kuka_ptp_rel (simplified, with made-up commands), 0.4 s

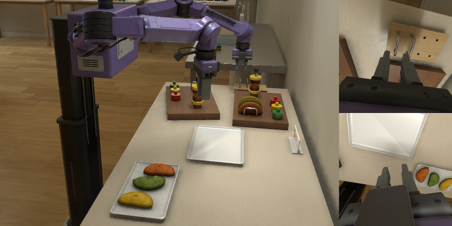R joints 125 56 57 102 -42 -100 43, 503 -285 215, 0 0 -100, 46 -89 0, 28. L joints 106 49 55 73 -48 -85 -43, 590 379 103, 1 0 -100, 100 8 1, 26. Torso joints 811. Base. Camera 672 -1480 649, -21 90 -39, 97 23 1

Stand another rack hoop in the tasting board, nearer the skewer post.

L: PTP_REL {A1 -3.40, A2 -1.13, A3 -0.66, A4 -1.63, A5 -1.56, A6 4.32, A7 -2.09}
